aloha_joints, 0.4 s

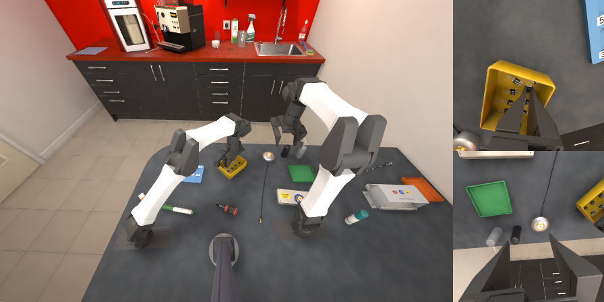R joints 2 11 83 80 91 2, 360 -289 982, 11 -1 -99, -1 100 -1, 75. L joints 47 57 44 81 90 4, 360 -26 839, -2 2 -100, 68 73 0, 9. Camera -82 -4 1462, 65 -4 -75, -5 -100 0
[0.821, 0.996, 0.761, 1.411, 1.570, 0.069, 0.12, 0.041, 0.187, 1.444, 1.401, 1.589, 0.028, 1.00]

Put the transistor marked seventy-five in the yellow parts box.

[0.821, 0.992, 0.775, 1.394, 1.569, 0.069, 0.32, 0.041, 0.187, 1.444, 1.401, 1.589, 0.028, 1.00]
